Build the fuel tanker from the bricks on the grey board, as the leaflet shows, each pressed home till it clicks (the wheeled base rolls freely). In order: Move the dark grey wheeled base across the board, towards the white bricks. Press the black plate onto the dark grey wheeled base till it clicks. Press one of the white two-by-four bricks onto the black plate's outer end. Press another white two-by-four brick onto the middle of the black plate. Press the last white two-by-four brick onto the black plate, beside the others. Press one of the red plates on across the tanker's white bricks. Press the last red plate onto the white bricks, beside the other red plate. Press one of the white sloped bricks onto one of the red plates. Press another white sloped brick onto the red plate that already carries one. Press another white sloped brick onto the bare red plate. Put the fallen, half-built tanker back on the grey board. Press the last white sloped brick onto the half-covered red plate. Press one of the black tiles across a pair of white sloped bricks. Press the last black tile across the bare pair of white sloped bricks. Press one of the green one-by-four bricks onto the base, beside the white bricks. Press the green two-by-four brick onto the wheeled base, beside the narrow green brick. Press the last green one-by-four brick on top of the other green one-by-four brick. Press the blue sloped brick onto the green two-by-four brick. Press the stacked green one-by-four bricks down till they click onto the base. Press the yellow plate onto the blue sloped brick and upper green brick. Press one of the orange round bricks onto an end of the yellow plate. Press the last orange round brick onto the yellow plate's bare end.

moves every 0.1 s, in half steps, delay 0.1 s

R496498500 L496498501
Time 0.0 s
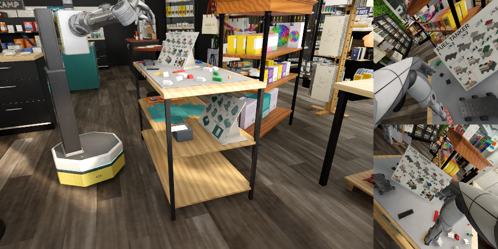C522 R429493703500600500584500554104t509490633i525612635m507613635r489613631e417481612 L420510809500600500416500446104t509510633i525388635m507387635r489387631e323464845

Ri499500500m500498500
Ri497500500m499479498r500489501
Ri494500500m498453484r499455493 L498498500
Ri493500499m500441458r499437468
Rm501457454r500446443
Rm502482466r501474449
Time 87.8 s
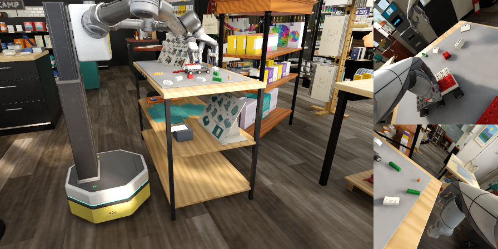C522 R531544579500600500595500532050t511506633i517596635m507547580r489544571e465478493 L512561674501600500464500593000t519456618i520444620m507453574r489456566e431496741

hold
Lt500496502m500500497r500499497
Lm500500497r500499497
Rt500499501i500502501
Rt499494501i500508501
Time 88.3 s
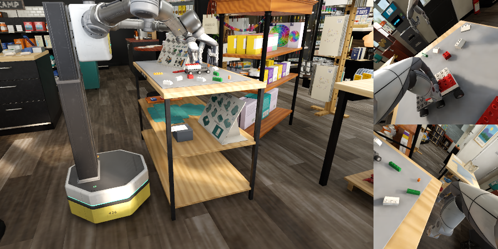C522 R531544579500600500595500532050t511506633i517596635m507547580r489544571e465478493 L512561674501600500464500593000t519456618i520444620m507453570r489455562e431496741

Rt498488500i500511500 Lt500496501m500499498r500499499
Rt498487499i500512498
Rt499490498i500509498
Rt499495499i500505499
hold
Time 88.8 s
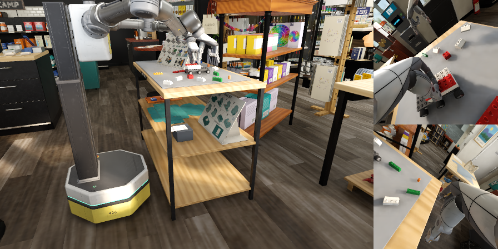C522 R531544579500600500595500532071t509492633i516610634m507547580r489544571e465478493 L513561674501600500464500593000t519455618i520444620m507452567r489453560e431496741

Lt500497501i500501501
Lt500498501i500500501
R501500504500498500500t501505501i500498501 Lt500497500i500501501
R496502513500490500500t501508501i500495501 L495526503t500500501i500498502m500500503r500501503
R492504525498480499500t502510501i500492501 L496516501t499504503i499494504m500501506r500501505
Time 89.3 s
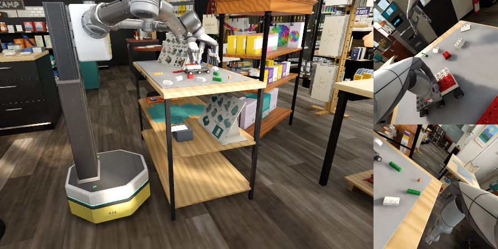C522 R531544579500600500594500533071t509492634i516611635m507547580r489544571e465478493 L512561674501600500464500593000t519456618i520444619m507452567r489453560e431496741

R486504537500470500500t502510500i500491500 L497506501t498508504i498491505m500503509r500503510
R479504550500462500500t502510500i500495499 L496494501t498509504i498490505m500501505
R472506565500458500500t502510496i500497498 L494484504t498510504i498489505m500502505
R467508575500456500500t502510493i500496499 L491476510500498500500t498508504i498490504m500500502r500500502
R460510588500456500500t503510490i500493496e541510543 L483472526498488499500t500502501i499496501m500500502
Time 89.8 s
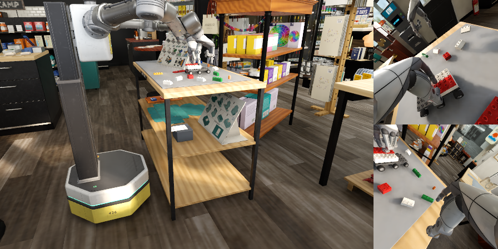C522 R526546592500600500579501561047t512509632i516598636m507547580r489544571e468479496 L512559675500600500464500593005t517465622i518434624m507454577r489457570e430495741

R457512599500458500500t503510491i500490493e548510554 L473474544498474499500t500499500i500501500m499498503r500500501
R456512608500458500500t502510495i500490490e553516568 L464480564500458500500i500503499m499499502
R455514611502458501500t502509498i500490492e553520574 L457484579500448500500m500499502
R455514611502458501500i500490495e551518580 L449484591500444500500i500502499
R454514609503458499500i501491498e548516585 L444482599500442500500
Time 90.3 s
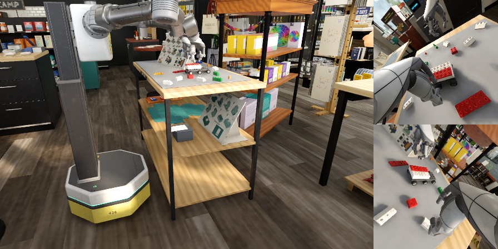C522 R515550620500600499549501587024t515524622i517583625m507547580r489544571e480483511 L504553690500600500435500576006t517465622i518433624m507453579r489457571e417488753

R454514607501458498500i500497499 L441480603500442500500
R454514607500458500500t500501500i500497500 L440480605500444500500
R456514608502458501500t499497502i501494499m500500499 L442482605500444500500
R456514608502458501500t500499500i500499500m500500501 L443482601499442502500
R456514608500458500500t500504499i500497499m500500501 L449482591499442502500e427484516
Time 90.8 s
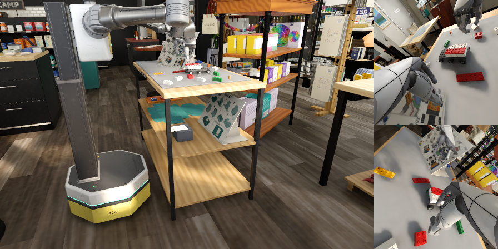C522 R504554649500600499511501599020t515524623i518573623m507547579r489544571e491486535 L489548719501600500405501532005t517465622i518434624m507453580r489457571e389482765

R457514606500458500500t501503499i500502501m500500501 L455484578500442500500e440482510
R457514604503458499500i500501500 L462488565500442500500e458492505
R459514598503458499500 L470490553502444501500
R465514587502458501500 L479490539502454501500
R469516576502458501500 L483492526500466500500
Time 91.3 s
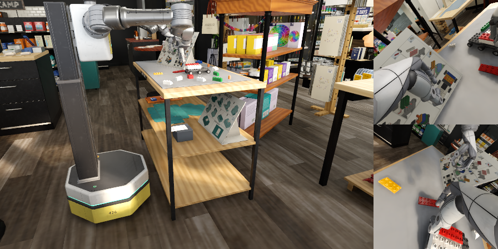C522 R493558678500600499472501596017t516527622i517575623m507547580r489544571e495489566 L479544738501600500402501480005t517465622i518434624m507453580r489457571e373479768

R474522559501458498500 L492496512499482502500
R479526544501460498500
R488528523503466499500 L499498496502500501500
R494524506502474501500
R498514499500486500500
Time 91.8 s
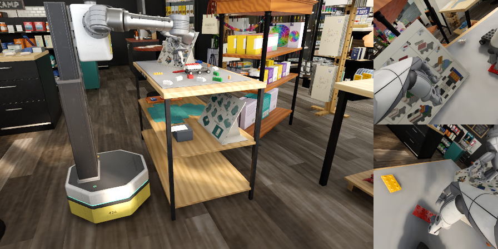C522 R488565691500600500440500580018t516527622i517575623m507547580r489544571e492499586 L477544741500600500405500468005t517465622i518434624m507453580r489457571e371479768

R499504497
hold
hold
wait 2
R499498496 L499498496
R500498494 L500498494
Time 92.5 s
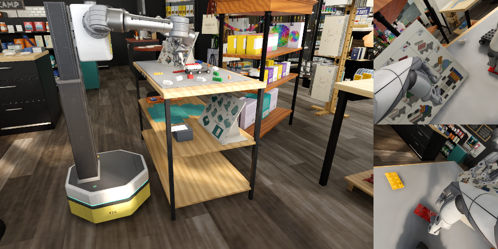C522 R488566691500600500437500578018t516527622i517575623m507547580r489544571e491501588 L477544741500600500405500469005t517465622i518434624m507453580r489457571e371479768

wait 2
R499498497
hold
R499502497
R500510500e496506511
R500518500e496510513
